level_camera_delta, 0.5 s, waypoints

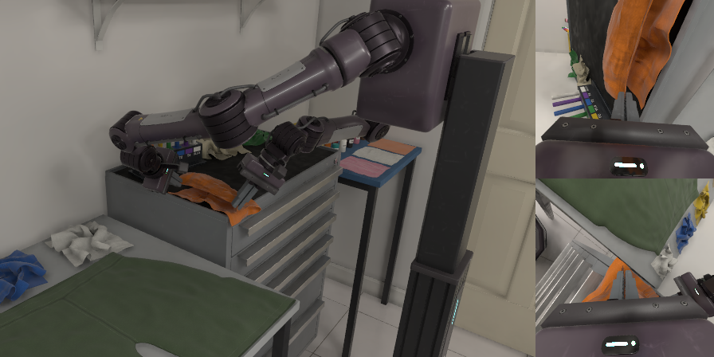R -39 541 1110, -56 82 -11, -79 -57 -22, 3. L -214 545 1231, 30 62 73, -22 79 -58, 2. Base. Camera 1545, 3 39 92, 100 -7 0

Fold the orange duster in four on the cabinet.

R501506492498501501499 L493506500504498500498 B500500500
